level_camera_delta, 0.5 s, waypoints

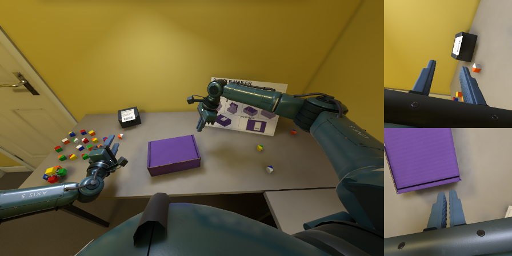R 35 423 445, -30 95 -4, -22 -3 97, 7. L -339 425 362, -13 9 99, 2 100 -9, 40. Base. Head -13 43. Camera 574, 0 69 73, 100 0 0

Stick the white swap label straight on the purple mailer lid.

R500500500500500500502 L468553666486499493500 B500500500
